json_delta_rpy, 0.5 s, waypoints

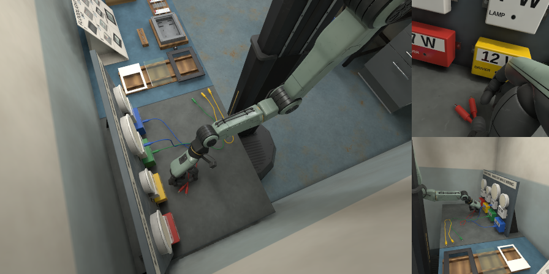R 278 -500 26, 43 2 -90, 5 -100 0, 12, tips 22 34 128, 23 78 130, 8 52 89, -13 48 80. Base. Camera 430 -509 946, -35 15 -92, 24 97 7

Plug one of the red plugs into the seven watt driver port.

{"arm": {"position": {"x": 28.7, "y": -0.8, "z": -7.7}, "rotation": {"roll": 0.0, "pitch": -0.1, "yaw": -0.1}, "thumb": {"thumb_x": 0.0, "thumb_y": -0.1, "thumb_z": 0.0}, "index": {"index_x": 0.6, "index_y": 0.1, "index_z": -0.1}, "middle": {"middle_x": 0.0, "middle_y": 0.3, "middle_z": -0.1}, "ring": {"ring_x": 0.0, "ring_y": 0.0, "ring_z": 0.1}}, "base": {"forward": 0.1, "left": 0.0, "turn_left": 0.0}}
